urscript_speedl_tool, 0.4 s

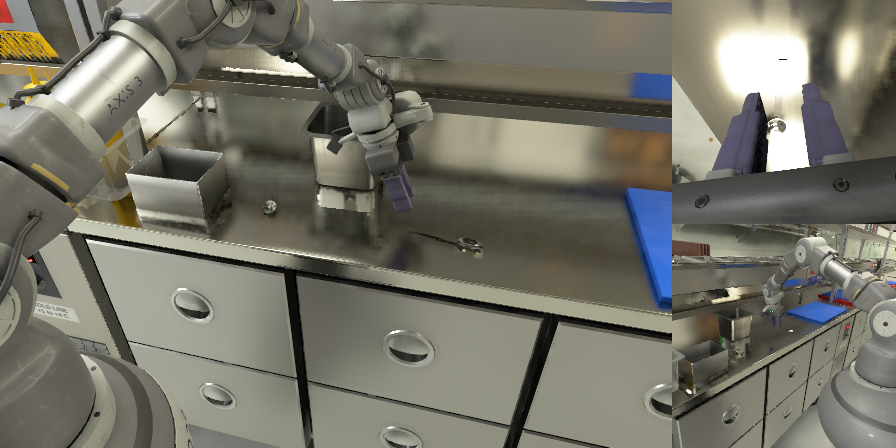R 106 534 781, 35 94 -7, 18 0 98, 30. Camera 609, -2 60 80, 100 3 0

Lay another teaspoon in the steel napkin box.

speedl(in_tool([-0.080, -0.012, 0.057, 0.17, -0.02, 0.42]), a=5)
rq_move(174)
